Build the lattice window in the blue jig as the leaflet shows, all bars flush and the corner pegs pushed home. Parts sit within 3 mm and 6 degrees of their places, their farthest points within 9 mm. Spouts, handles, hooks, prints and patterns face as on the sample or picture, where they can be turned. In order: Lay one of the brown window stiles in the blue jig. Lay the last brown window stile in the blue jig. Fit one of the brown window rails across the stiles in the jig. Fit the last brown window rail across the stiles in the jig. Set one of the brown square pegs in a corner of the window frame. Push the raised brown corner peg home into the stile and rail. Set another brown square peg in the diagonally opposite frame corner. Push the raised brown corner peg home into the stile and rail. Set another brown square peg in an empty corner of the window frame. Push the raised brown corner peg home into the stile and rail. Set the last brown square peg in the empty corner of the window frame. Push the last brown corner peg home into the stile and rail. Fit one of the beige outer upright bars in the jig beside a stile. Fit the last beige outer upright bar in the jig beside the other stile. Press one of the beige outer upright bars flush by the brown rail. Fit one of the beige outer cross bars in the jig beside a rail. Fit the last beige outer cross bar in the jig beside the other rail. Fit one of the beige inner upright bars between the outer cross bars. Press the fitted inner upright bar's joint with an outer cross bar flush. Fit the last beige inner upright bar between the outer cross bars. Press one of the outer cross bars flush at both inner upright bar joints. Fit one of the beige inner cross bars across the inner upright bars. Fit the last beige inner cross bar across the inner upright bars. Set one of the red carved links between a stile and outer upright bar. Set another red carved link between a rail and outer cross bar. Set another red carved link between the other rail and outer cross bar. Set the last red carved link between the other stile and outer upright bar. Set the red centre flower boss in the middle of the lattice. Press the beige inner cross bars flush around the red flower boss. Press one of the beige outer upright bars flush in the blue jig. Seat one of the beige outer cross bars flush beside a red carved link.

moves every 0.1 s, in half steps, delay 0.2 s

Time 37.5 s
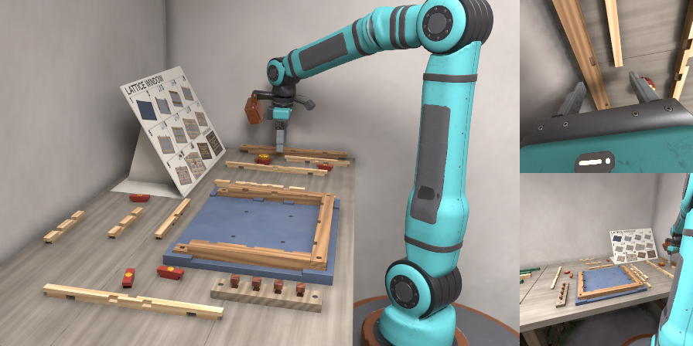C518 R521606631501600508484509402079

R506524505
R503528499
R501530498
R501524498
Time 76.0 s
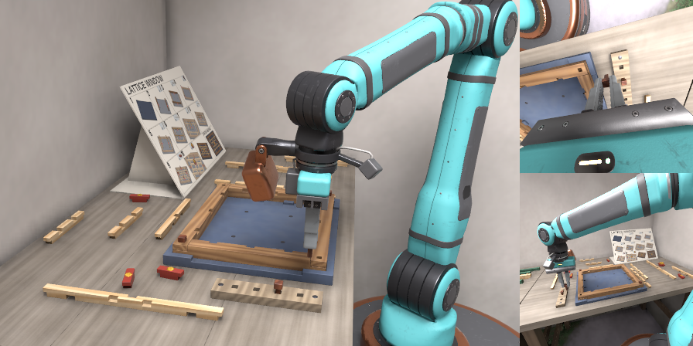C518 R524593438500600500483500402013

R517542539
R507536512
hold
R502506501
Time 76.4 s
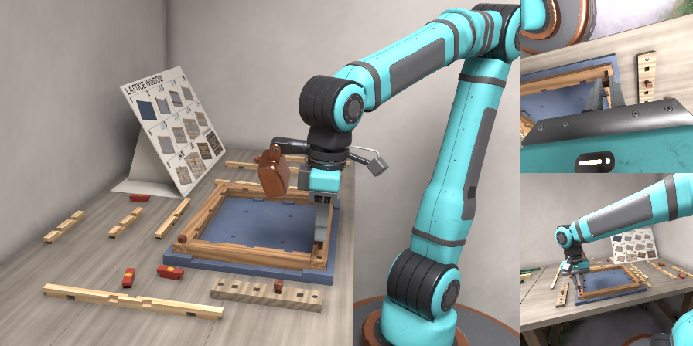C518 R530596452500600500482500402013

hold
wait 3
R501498498
hold
hold
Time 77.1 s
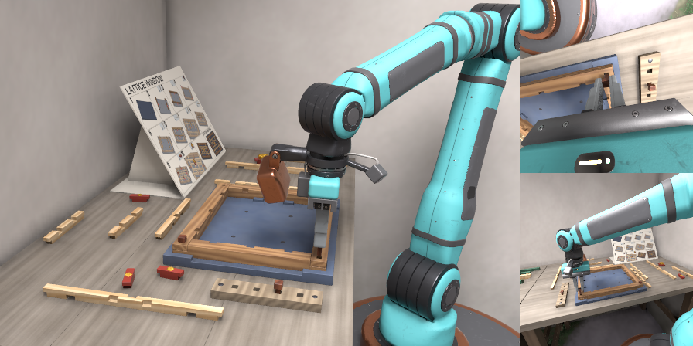C518 R530599452500600500482500402013

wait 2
R502502501
R504504502
R504508502
R503510499
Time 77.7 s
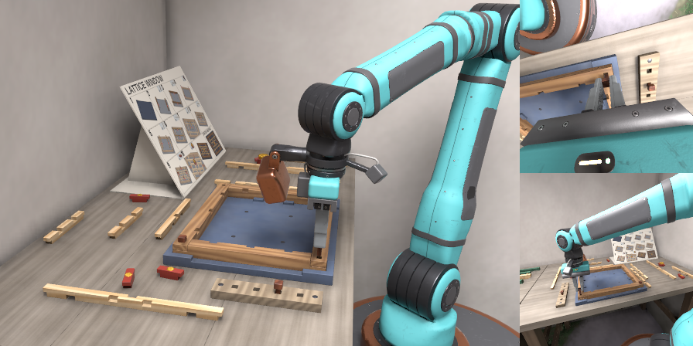C518 R530599452500600500482500402013

R503512499
R502512501
hold
hold
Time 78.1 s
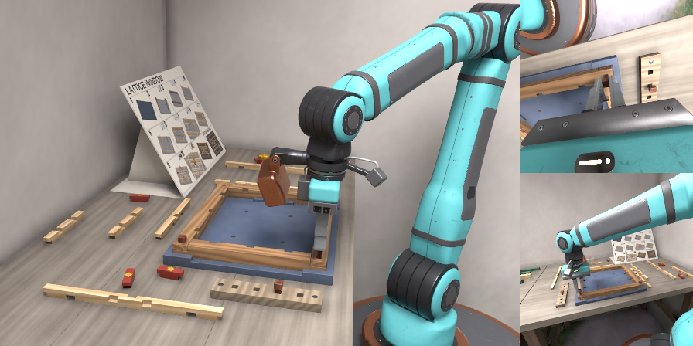C518 R530601452500600500482500402013

hold
R503504499
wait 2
R502502501500500500511
R502500501
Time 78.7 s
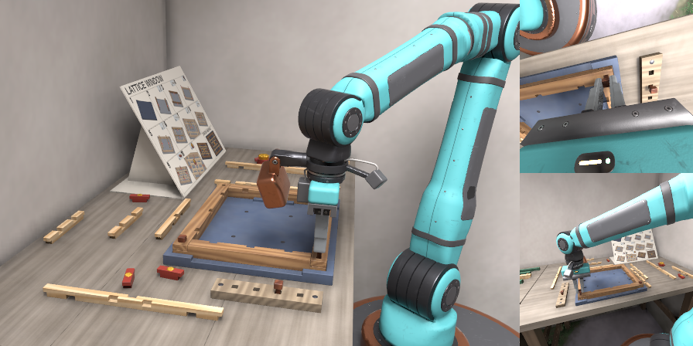C518 R530602452500600500482500402013

R502498501
hold
hold
hold
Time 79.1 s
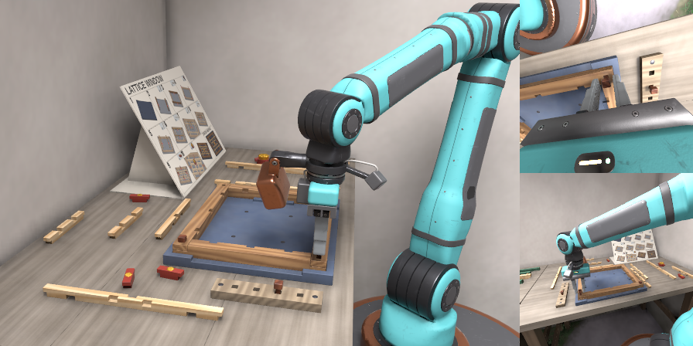C518 R530602452500600500482500402024

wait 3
R502482501
R502470501
R502468501
hold
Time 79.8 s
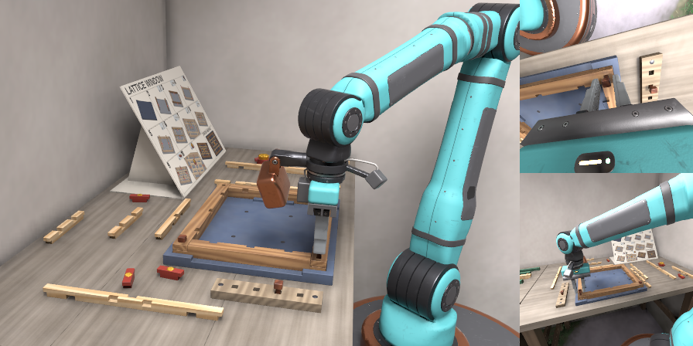C518 R530602452500600500482500402024

hold
hold
R503498499500500500476
hold
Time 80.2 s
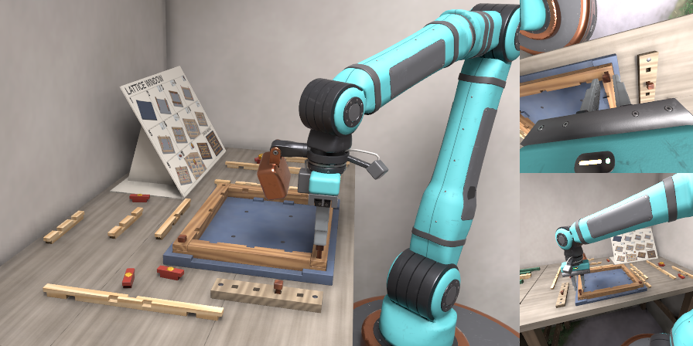C518 R530598452500600500482500402024

hold
hold
R500500500
R500506500
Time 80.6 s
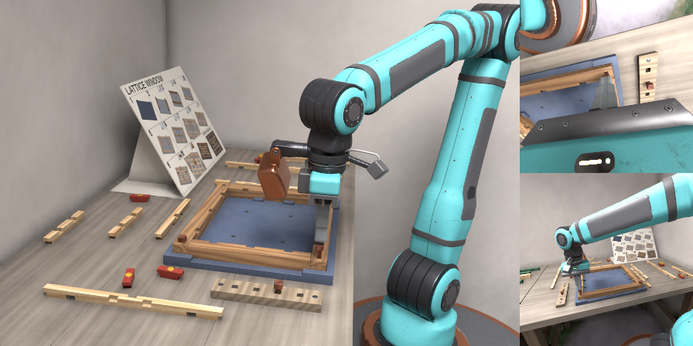C518 R530597452500600500482500402000

R502512501
R502516501
R502518501
R500518500
R500520500
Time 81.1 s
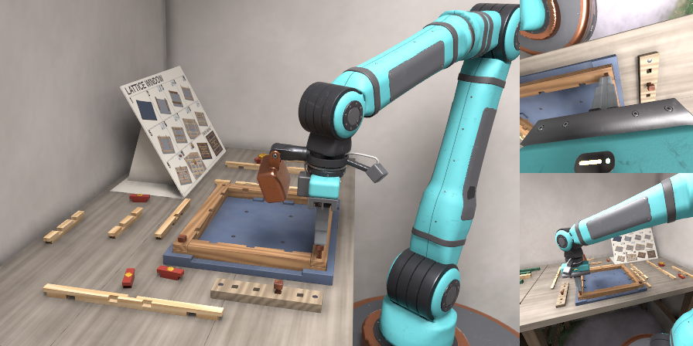C518 R530599452500600500482500402000

R500520500
R501522498
R503524499
R504524500
